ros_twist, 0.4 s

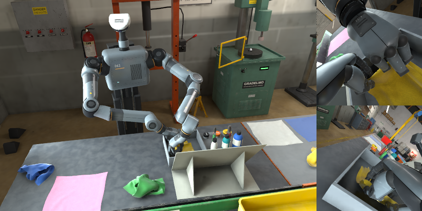R 476 179 871, 4 17 -99, 19 97 17, 12, tips 17 33 123, 25 61 124, 6 61 124, -13 42 62. L 565 163 871, 3 17 -99, 19 97 17, 10, tips 17 -34 123, 25 -60 125, 6 -61 124, -13 -40 62. Base. Camera 1516 -233 1782, -83 25 -50, 31 95 -4

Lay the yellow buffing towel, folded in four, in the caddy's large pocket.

right_twist: {linear: {x: -0.002, y: -0.013, z: 0.048}, angular: {x: -0.04, y: 0.00, z: 0.00}}
right_gripper: {position: 0.029}
right_thumb: {thumb_x: 0.000, thumb_y: -0.001, thumb_z: 0.000}
right_index: {index_x: 0.001, index_y: 0.003, index_z: 0.000}
right_middle: {middle_x: 0.000, middle_y: 0.001, middle_z: 0.000}
right_ring: {ring_x: 0.000, ring_y: -0.002, ring_z: 0.006}
left_twist: {linear: {x: -0.003, y: -0.013, z: 0.048}, angular: {x: -0.03, y: 0.01, z: 0.00}}
left_gripper: {position: 0.030}
left_thumb: {thumb_x: 0.000, thumb_y: 0.001, thumb_z: 0.000}
left_index: {index_x: 0.002, index_y: -0.002, index_z: -0.002}
left_middle: {middle_x: 0.000, middle_y: -0.004, middle_z: -0.001}
left_ring: {ring_x: 0.001, ring_y: -0.003, ring_z: 0.006}
cmd_vel: {linear: {x: 0.000, y: 0.000}, angular: {z: 0.000}}
